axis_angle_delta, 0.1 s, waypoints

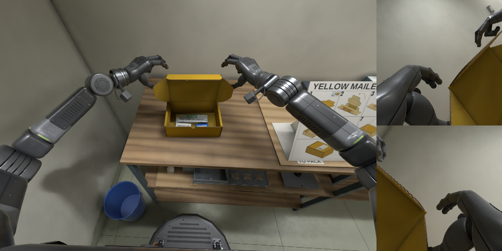R 625 -143 1034, 60 37 -71, 60 37 71, 73, tips 14 3 124, 23 91 125, 7 91 126, -10 40 66, -21 39 59. L 614 134 1033, 51 -49 -70, -51 48 -71, 73, tips 15 -3 124, 24 -91 125, 7 -91 126, -10 -40 66, -22 -39 59. Base. Head 2 50. Camera 81 2 1401, 62 2 -79, 3 -100 0

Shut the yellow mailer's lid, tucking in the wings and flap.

right position: -2.4 3.8 0.0; rotation: 0.01 0.00 1.00 14.4; gripper: 7.3; thumb: 0.0 -0.1 0.0; index: 0.0 0.0 0.0; middle: 0.0 0.0 0.0; ring: 0.0 0.0 0.0; little: 0.0 0.0 -0.1
left position: -1.8 -3.3 0.1; rotation: -0.19 0.67 -0.72 0.1; gripper: 7.3; thumb: 0.0 0.0 0.0; index: 0.0 0.0 0.0; middle: 0.0 0.0 0.0; little: 0.1 0.0 -0.1
base: 0.0 0.0 0.0
head: 0.5 -0.3
